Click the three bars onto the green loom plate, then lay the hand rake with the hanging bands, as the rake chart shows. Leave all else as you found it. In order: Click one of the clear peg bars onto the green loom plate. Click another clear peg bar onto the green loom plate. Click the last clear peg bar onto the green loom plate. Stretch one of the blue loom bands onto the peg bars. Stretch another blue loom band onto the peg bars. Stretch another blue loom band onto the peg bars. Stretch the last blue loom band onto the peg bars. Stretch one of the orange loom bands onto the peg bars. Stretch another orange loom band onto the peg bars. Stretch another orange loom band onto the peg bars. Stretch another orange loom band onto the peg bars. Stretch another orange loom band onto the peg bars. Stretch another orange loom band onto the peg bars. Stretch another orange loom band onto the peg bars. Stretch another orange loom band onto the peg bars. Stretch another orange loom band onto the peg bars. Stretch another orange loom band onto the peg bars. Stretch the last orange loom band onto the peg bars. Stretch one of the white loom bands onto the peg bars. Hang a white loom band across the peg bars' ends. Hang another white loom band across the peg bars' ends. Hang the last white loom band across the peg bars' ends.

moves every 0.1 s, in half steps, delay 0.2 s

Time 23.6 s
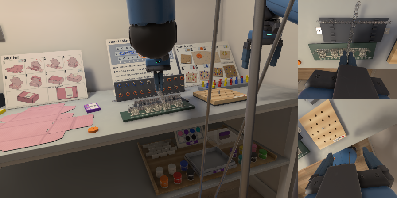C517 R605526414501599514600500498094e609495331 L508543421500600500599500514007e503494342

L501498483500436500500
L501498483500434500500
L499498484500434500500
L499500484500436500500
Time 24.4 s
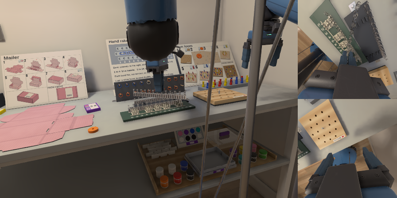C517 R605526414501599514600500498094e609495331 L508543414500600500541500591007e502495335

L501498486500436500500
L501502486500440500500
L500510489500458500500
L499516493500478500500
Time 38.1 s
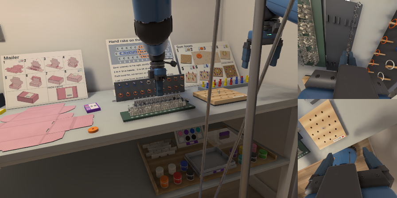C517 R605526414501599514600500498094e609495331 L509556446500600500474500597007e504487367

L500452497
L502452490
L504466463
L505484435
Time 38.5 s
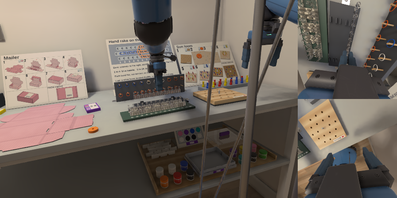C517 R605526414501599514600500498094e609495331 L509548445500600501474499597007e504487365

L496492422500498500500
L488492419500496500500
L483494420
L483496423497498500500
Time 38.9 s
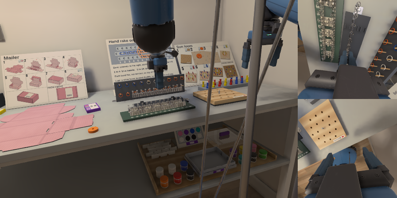C517 R605526414501599514600500498094e609495331 L509544431500600501473499596007e504492354

L486498431499498501500
L490500444499498501500
L493508466
L496516484
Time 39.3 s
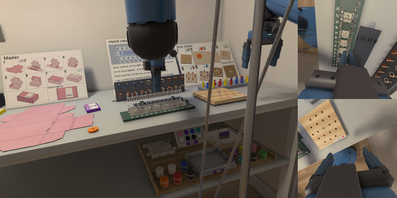C517 R605526414501599514600500498094e609495331 L505543417500600501472499596007e502495337

L497514494
hold
L500500500
hold
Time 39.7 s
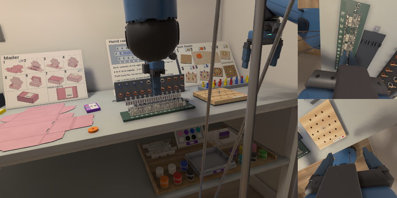C517 R605526414501599514600500498094e609495331 L504545412500600500471500596007e502495332

hold
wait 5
L500502500
L500506500
L500508500
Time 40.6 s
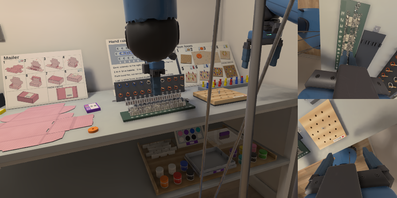C517 R605526414501599514600500498094e609495331 L504545412500600500471500596007e502495332

L500510500501498499500
L500512500
L500510500500500500500
L500510500
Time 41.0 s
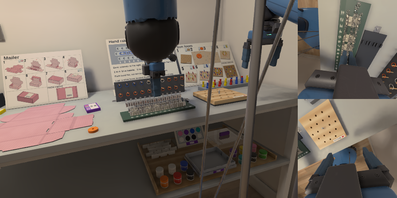C517 R605526414501599514600500498094e609495331 L504547412500600500471500596007e502495332

L500510500
L500510500
L500510500
L500510500
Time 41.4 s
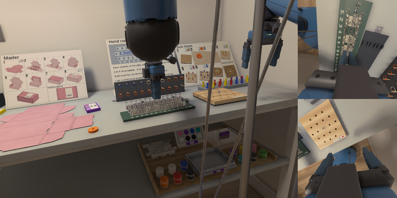C517 R605526414501599514600500498094e609495331 L504550412500600500470500596007e502495332

L501510499
L501506499
L500502500
hold
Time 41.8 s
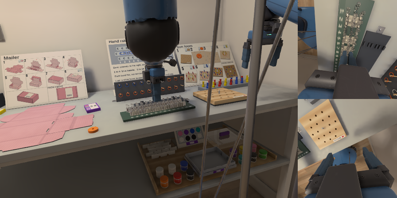C517 R605526414501599514600500498094e609495331 L504552412500600500470500596007e502495332

hold
L500500500500500500508
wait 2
L500498500
L500496500
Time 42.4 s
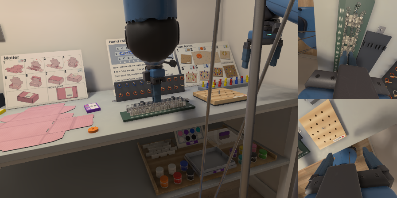C517 R605526414501599514600500498094e609495331 L504553412500600500471500596009e502495332

L501494499
L501492499
hold
hold
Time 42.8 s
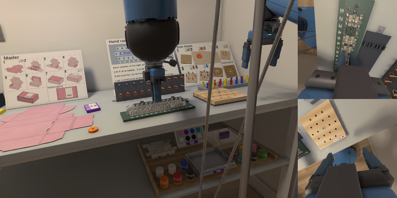C517 R605526414501599514600500498094e609495331 L504552412500600500471500596015e502495332

L499500499500500500497
hold
hold
L500500500500500500497
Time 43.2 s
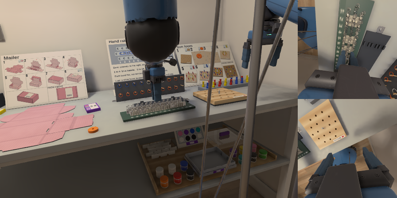C517 R605526414501599514600500498094e609495331 L504551412500600500471500596013e502495332

hold
L500498500500500500497
hold
hold
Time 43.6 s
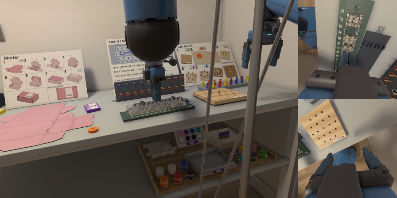C517 R605526414501599514600500498094e609495331 L504551412500600500471500596008e502495332

hold
L501504499
L501510499
L500512500
L500510500
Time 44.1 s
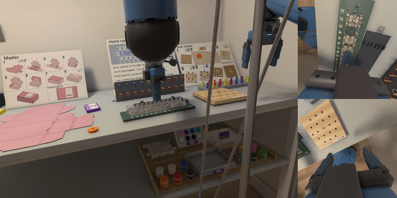C517 R605526414501599514600500498094e609495331 L504552412500600500471500596000e502495332

L500512500
L500514500
L500518500
L500522500
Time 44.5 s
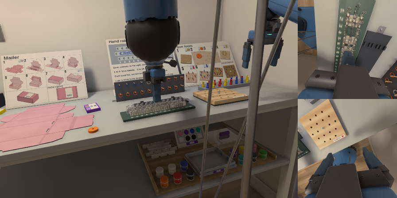C517 R605526414501599514600500498094e609495331 L504552412500600501471499596000e502495332

hold
hold
hold
L499500501
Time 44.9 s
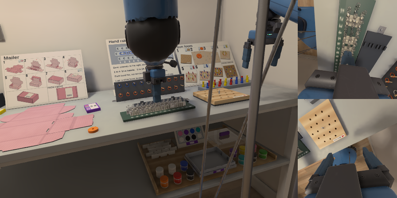C517 R605526414501599514600500498094e609495331 L504553412500600501471499596000e502495332

L494478503
L475458517507500499500
L455450531514500498500
L436456540517500498500
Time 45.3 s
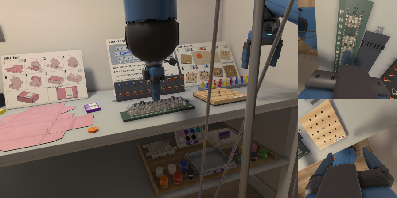C517 R605526414501599514600500498094e609495331 L503550413500600501471499596000e502495332

L424464548520500498500
L421468553521498499500
L423470552521498499500
L423468552521500499500
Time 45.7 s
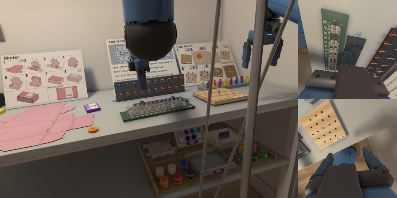C517 R605526414501599514600500498094e609495331 L489541422502599515470486594000e501495335

L423468552521500499500
L423468549521500499500
L423468549521500499511
L429474549518500499500
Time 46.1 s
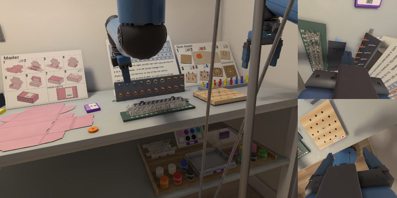C517 R605526414501599514600500498094e609495331 L471534435504595531470472591000e497494342

L436484548517498501500
L456504541513498499500
L480524532507500499500
L496532522
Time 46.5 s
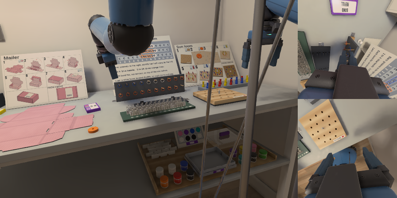C517 R605526414501599514600500498094e609495331 L457529445504590543469460586011e491492350

L501530516
L501518510
hold
hold
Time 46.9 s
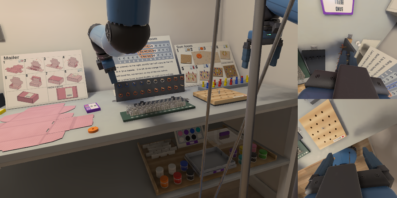C517 R605526414501599514600500498094e609495331 L455536450505589545469459586011e489491353

hold
hold
L501500499500500500489
hold
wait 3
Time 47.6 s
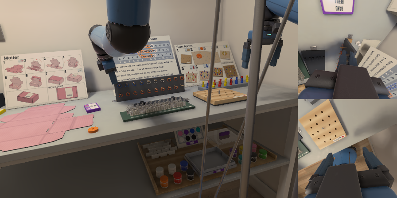C517 R605526414501599514600500498094e609495331 L456536450505589545469458586011e489491353

hold
hold
hold
L500498500500500500512
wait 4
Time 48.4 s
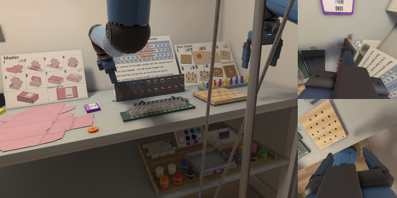C517 R605526414501599514600500498094e609495331 L456536450505589545469458586000e489491353

hold
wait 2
L498510504
L498520507
L500520508
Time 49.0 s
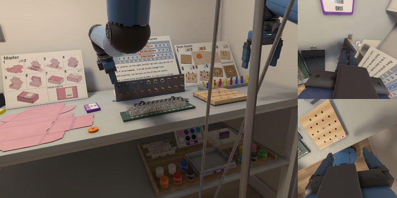C517 R605526414501599514600500498094e609495331 L455536451505589545469458585012e489491353

L500518508500500503500
L501514507
L501510504
L501508504
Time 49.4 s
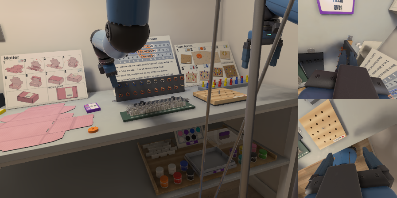C517 R605526414501599514600500498094e609495331 L455541452504589545469458586012e489490354

L503510506
L504510504
hold
L504508502499500499500
hold
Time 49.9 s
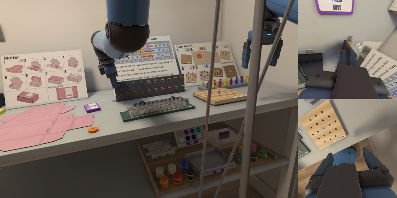C517 R605526414501599514600500498094e609495331 L455541453503589545469458585012e489490355

L504506502499500499497
hold
L504506499
hold
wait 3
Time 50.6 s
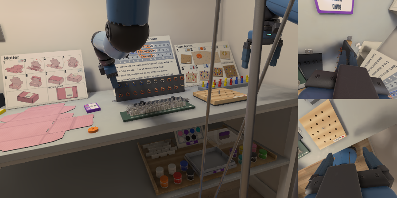C517 R605526414501599514600500498094e609495331 L455542454503589545469458585010e489490355

hold
hold
L503504497499500499496
hold
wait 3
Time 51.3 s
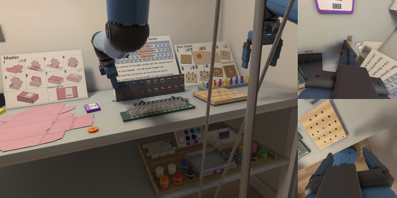C517 R605526414501599514600500498094e609495331 L455542454503589545469458585008e489490355

L496498498501500501497
hold
hold
hold
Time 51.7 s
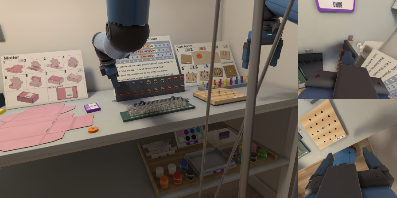C517 R605526414501599514600500497094e609495331 L456542454504589545469458586000e489490355

hold
L494498497
hold
L497498497
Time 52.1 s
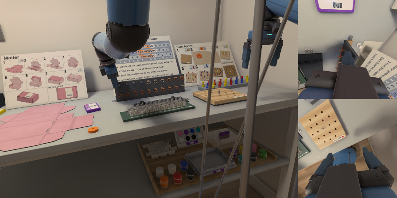C517 R605526414501599514600500498094e609495331 L456542454504589545469458585000e489490355

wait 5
L500500500500500500512
hold
hold
hold
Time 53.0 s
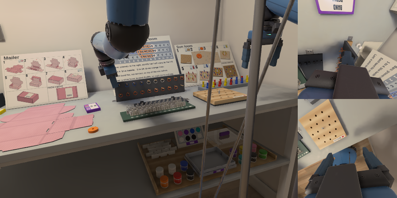C517 R605526414501599514600500498094e609495331 L455542453504589545469458585000e489490355

hold
hold
hold
hold
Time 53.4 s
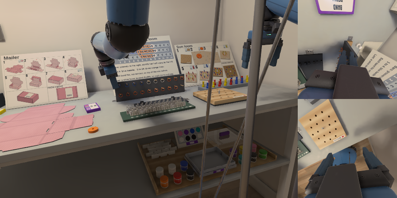C517 R605526414501599514600500498094e609495331 L455542453504589545469458585012e489490355

hold
hold
L504500502
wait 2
L500500500500500500488
hold
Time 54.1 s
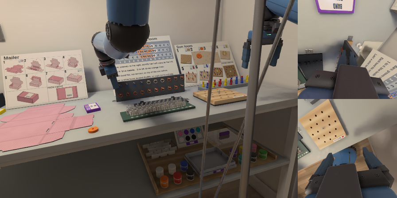C517 R605526414501599514600500498094e609495331 L456542453504589545469458585012e489490355

hold
L500498500
hold
hold
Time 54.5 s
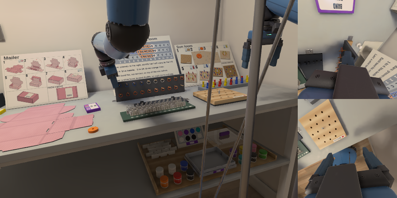C517 R605526414501599514600500498094e609495331 L456542453504589545469458585000e489490355

hold
hold
L500500500500500500512
hold
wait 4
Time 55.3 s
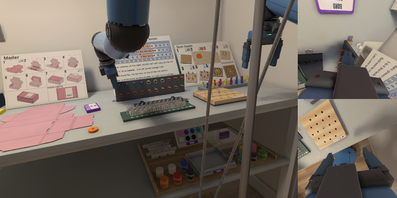C517 R605526414501599514600500498094e609495331 L456542453504589545469458585006e489490355

hold
hold
hold
L500500500
hold
hold
hold
hold
L500500500500500500497
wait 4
L499500499500500500497
